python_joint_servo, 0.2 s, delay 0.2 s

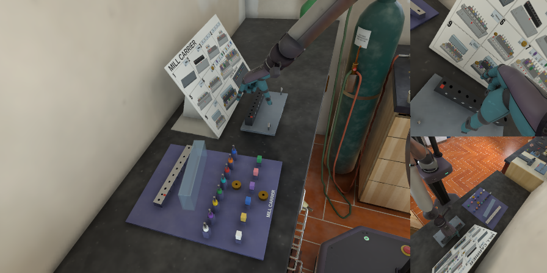R joints 32 47 6 96 72 16 -98, 590 -195 67, 1 1 -100, 100 4 1, 70, tips 15 -11 123, 15 104 124, 6 43 75, -10 40 66, -22 40 60. Torso joints 748. Base. Camera 339 593 673, 38 -63 -68, -90 -41 -13
arm.servo_j([0.558, 0.813, 0.101, 1.674, 1.254, 0.272, -1.712])
arm.gripper.move(0.070)
arm.move_thumb(0.015, -0.011, 0.123)
arm.move_index(0.015, 0.104, 0.124)
arm.move_middle(0.006, 0.043, 0.075)
arm.move_ring(-0.010, 0.040, 0.066)
arm.move_little(-0.022, 0.040, 0.060)
torso.move(0.748)
base.move(0.000, 0.000, 0.000)

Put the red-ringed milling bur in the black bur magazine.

arm.servo_j([0.461, 0.701, 0.118, 1.780, 1.256, 0.207, -1.627])
arm.gripper.move(0.042)
arm.move_thumb(0.015, 0.008, 0.125)
arm.move_index(0.015, 0.083, 0.126)
